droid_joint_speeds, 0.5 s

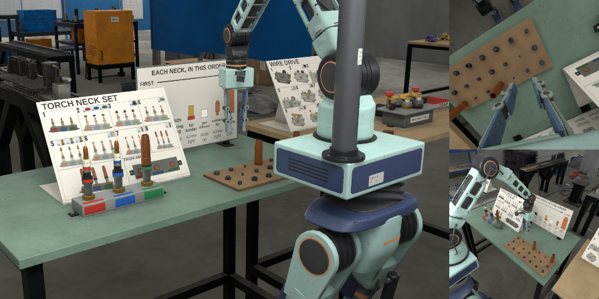R joints 7 35 -3 99 3 46 3, 533 -81 161, 0 1 -100, 25 97 1, 36. Torso joints 431. Base. Camera -822 1045 586, 75 -60 -28, -62 -78 0

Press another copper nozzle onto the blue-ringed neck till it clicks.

[0.33, 0.21, -0.01, -0.18, 0.02, -0.03, -0.34, 0.74, 0.000, 0.000, 0.000, 0.000]
